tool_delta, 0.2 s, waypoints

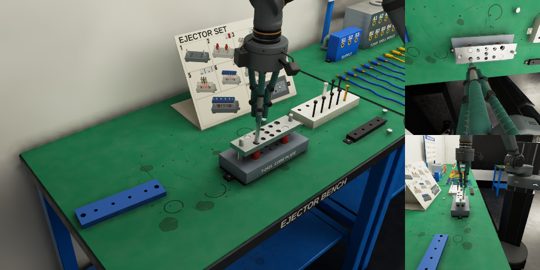R 146 540 894, 0 100 1, 20 -1 98, 15. Base. Camera 722, 0 56 83, 100 0 0

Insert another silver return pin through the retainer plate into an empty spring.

R500500505500499501493 B500500500
